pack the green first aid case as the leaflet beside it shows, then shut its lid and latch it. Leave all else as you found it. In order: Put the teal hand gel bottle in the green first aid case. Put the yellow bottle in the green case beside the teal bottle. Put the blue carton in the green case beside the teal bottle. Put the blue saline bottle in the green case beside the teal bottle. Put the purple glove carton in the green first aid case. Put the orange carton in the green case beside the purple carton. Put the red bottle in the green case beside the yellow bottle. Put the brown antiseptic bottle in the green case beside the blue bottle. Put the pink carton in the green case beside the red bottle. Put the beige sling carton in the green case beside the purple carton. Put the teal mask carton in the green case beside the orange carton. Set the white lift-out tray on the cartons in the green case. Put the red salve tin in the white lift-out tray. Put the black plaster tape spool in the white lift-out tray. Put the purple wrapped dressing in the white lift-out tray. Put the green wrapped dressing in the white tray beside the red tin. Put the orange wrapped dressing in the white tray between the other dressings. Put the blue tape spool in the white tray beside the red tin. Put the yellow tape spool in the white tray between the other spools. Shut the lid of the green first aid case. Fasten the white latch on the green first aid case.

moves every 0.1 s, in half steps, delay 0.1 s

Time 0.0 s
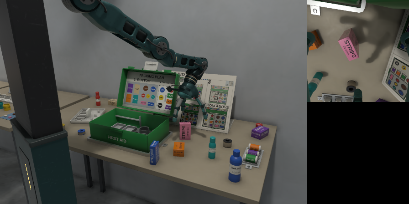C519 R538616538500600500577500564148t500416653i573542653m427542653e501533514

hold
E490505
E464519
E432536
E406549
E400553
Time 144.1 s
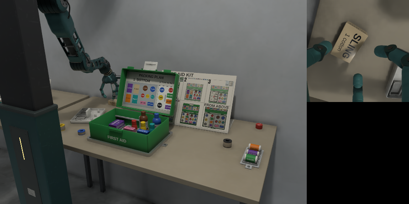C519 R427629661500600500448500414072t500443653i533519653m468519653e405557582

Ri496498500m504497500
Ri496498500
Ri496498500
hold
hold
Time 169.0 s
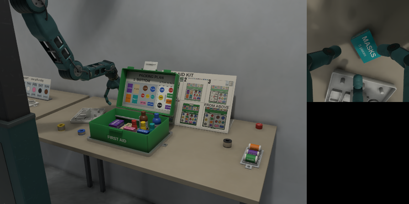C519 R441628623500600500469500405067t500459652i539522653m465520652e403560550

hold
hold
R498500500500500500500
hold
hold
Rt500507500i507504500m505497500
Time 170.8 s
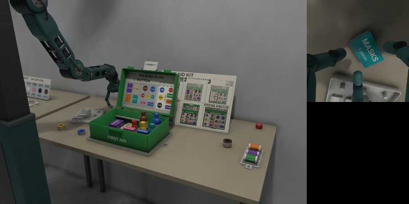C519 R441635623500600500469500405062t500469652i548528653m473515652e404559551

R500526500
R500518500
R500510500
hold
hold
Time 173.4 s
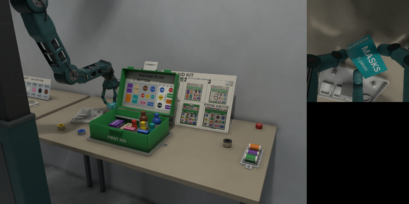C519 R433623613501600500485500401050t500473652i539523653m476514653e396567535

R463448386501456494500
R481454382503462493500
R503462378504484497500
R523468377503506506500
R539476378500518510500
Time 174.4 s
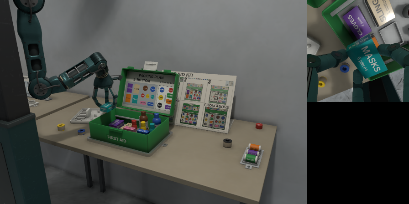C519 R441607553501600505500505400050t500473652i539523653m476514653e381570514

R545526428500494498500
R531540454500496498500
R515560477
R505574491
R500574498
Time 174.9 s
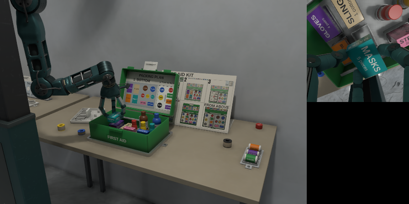C519 R449617540502600506503505400050t500473652i539523653m476514653e383570514

R500564500
R500548500500498500500
R500536500
R502520500
hold
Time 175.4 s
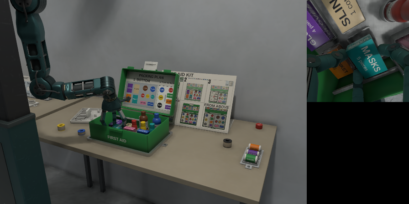C519 R449631540502600505504505400050t500473652i539523653m476514653e383570514

hold
hold
R500504502500502500500
R503510504
R503516504
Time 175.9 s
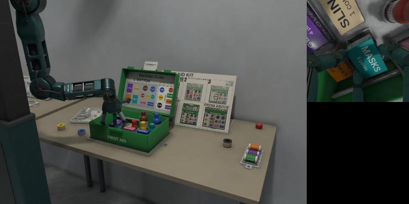C519 R449632540502600505503505400050t500473652i539523653m476514653e383570514

R500518502
R500520500
R500518500
R500514500
R500510500
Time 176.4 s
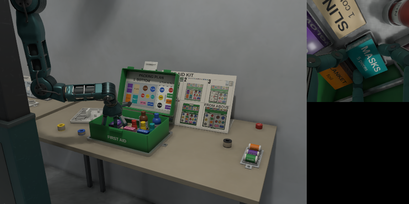C519 R450637540502600505503505400050t500473652i539523653m476514653e384570514

R500506500
hold
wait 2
Rt500493500i507504500m496503500
Rt500494500i508505501
Rt500494499i508505500m496502499
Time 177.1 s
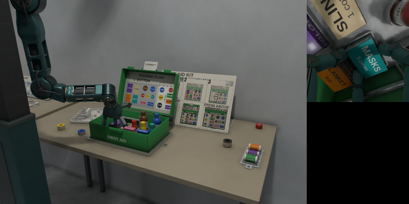C519 R450637540502600505503505400058t500469652i543525653m474515653e384570514

Rt500498500m497502500
Rt500501500i500500499
Ri498499500m497502501
Rt500502500i497498500
Rm498501501
hold
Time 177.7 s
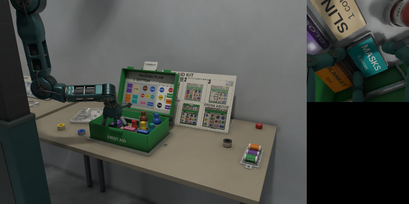C519 R450637540502600505503505400061t500469652i545526653m471517653e384570514

Rm500500501
Rm502499500
Rm503498500
R500496500t500498501i498499500m500500499
R500482500t500498500i493496499
R500464500i490494499
R500442500i490494500
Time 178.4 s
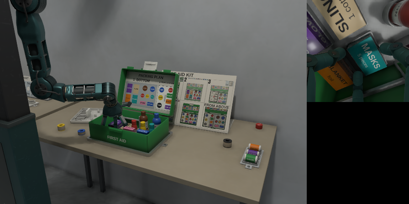C519 R450633540502600505503505400058t500467652i539523652m472516653e383570514

R500424500i490494500
R500416500t500503500i499499500m503498499
R499418504500498502500t500507498i495497498m508495497
R491434520498486502500t500500501i497498500m500500499
R478456538496470503500t500498501m498501501
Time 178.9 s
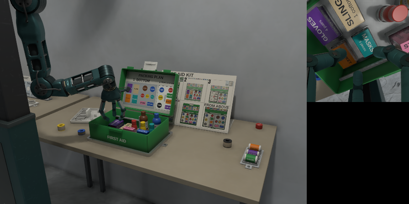C519 R449614542501600505507505400045t500471651i531518652m476514651e385570514

R463474561496454503500t500496501i498499501
R452484579497442505500
R442492592497436507500
R437500599499434506500
R434504604501436506500
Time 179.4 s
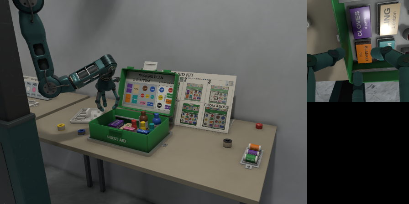C519 R436610562497600501554502416049t500467652i529517652m472516653e390570518

R430506607501438506500
R426508605503440504500
R426510605502440502500
R424512606504442499500
R424514604504446499500
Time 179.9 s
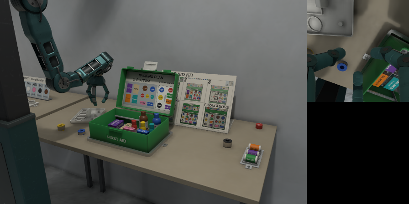C519 R417612589496600499589503455049t500467652i529517652m472516653e396568530

R425520601504450497500
R429526597503456495500
R438532581503466495500
R453538558504476497500
R473538533504488499500
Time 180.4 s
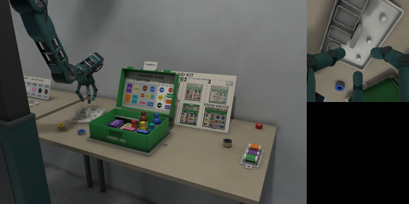C519 R400619611500600499599500489049t500467652i529517652m472516653e395563547

R490534512502496500500
R500520502
hold
hold
hold
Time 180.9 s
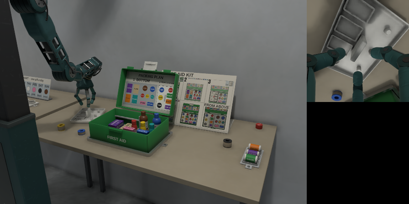C519 R399624612500600500600500491049t500467652i529517652m472516653e395562549

R502520500
R504540499
R504546499
R502542500
R500534500
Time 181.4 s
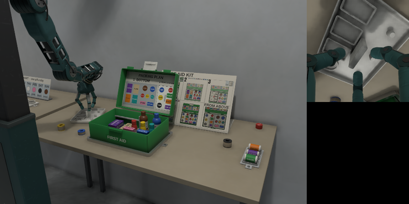C519 R400632612500600500600500491049t500467652i529517652m472516653e396562550

R500526498
R500514500
hold
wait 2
Rt500505502i496498501m504498501
Rt500506502
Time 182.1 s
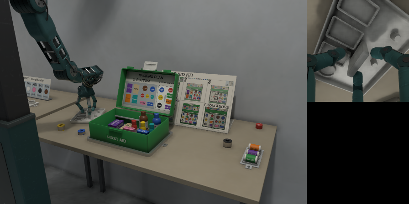C519 R400636612500600500600500491049t500467652i529517652m472516653e396561550

Ri496498501m505497501
Rt500506501i495497500m506497499
Rt500507501i494497500m507496499
Rt500508500i494496499m506496499
Rt500510498i494497499
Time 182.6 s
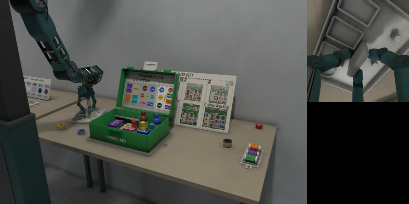C519 R400636612500600500600500491031t500477655i522513653m480512653e396561550

Rt500511497
Rt500511497
Rt500510497
Rt500511496i497498499m502499499
Rt500512496i496498499m503498499
R500496500i494497498m504498498
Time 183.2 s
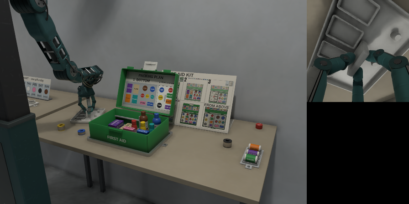C519 R400636612500600500600500491021t500487654i518511653m482511653e396561550

R500482500i493496498m505497498
R500464498500498500500i492495497m506497497
R499452492502488500500
R497452482506478497500
R498462464507466495500
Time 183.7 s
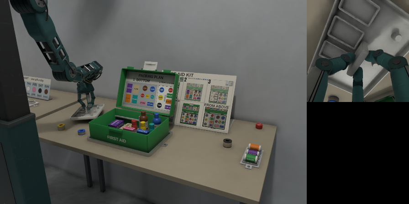C519 R400627611501600502600499499020t500486655i518510653m482510653e395563547

R498474448511456492500
R499484429518462487500
R501490421525470482500
R505490430529468477500
R508486452528458471500
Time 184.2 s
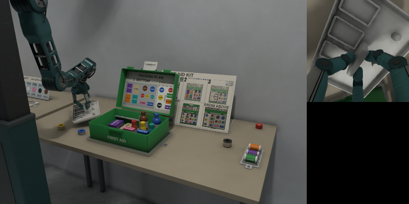C519 R400622594511597522594483530020t500486655i518510653m482510652e388570526

R509488470523450468500
R509492478517444467500
R507494483513442468500
R505494483509440468500
R505494483505438469500
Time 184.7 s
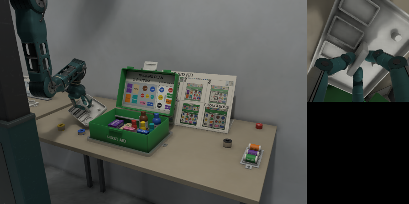C519 R403620588520586546556451567020t500486655i518510653m482510652e382570512

R506494485501438469500
R506492487497438470500
R506492487495438470500
R506492487492438473500
R504490487488438474500
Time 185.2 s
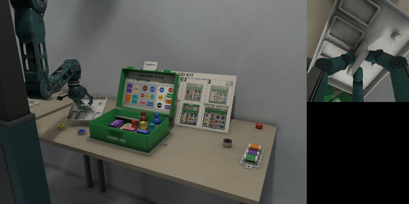C519 R404618585514584553504446584020t500486655i518510653m482510652e381570506

R502488486484436474500
R504490485482436475500
R504488485480438477500
R505486483478440479500
R507482479475440482500
